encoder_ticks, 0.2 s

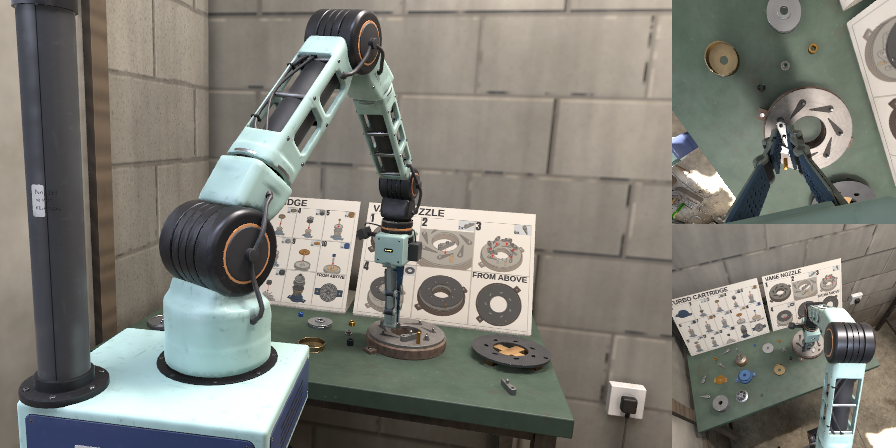R joints 31 35 9 101 -7 43 87, 490 -206 72, 1 0 -100, 96 -27 1, 11. Torso joints 371. Base. Camera -580 -229 452, 98 14 -17, 14 -99 4
2398,2449,2147,3201,1965,2542,3042,11,371,0,0,2048

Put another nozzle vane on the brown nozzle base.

2399,2450,2146,3203,1965,2538,3041,1,371,0,0,2048
